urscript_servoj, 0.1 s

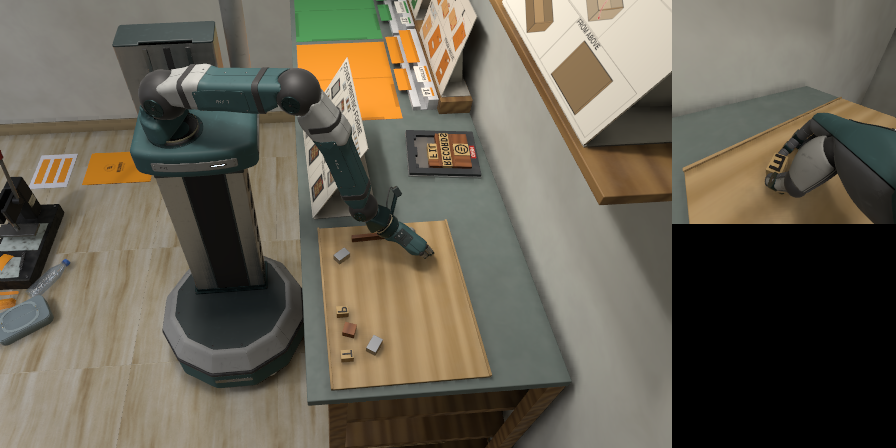R joints -69 71 89 -30 51, 265 634 28, -30 52 -80, 86 51 1, 15, tips 15 25 125, 16 66 125, 6 44 66. Torso joints 786. Base. Camera 1094 305 1172, -63 6 -77, 9 100 0
servoj([-1.2039, 1.2389, 1.5477, -0.5282, 0.8930])
rq_move(215)
set_thumb([0.015, 0.025, 0.125])
set_index([0.016, 0.066, 0.125])
set_middle([0.006, 0.044, 0.066])
set_torso([0.786])
set_base([0.000, 0.000, 0.0000])

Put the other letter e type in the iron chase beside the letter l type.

servoj([-1.2089, 1.2117, 1.4938, -0.3403, 0.6949])
rq_move(254)
set_thumb([0.015, 0.030, 0.124])
set_index([0.016, 0.060, 0.125])
set_base([0.000, 0.000, 0.0003])
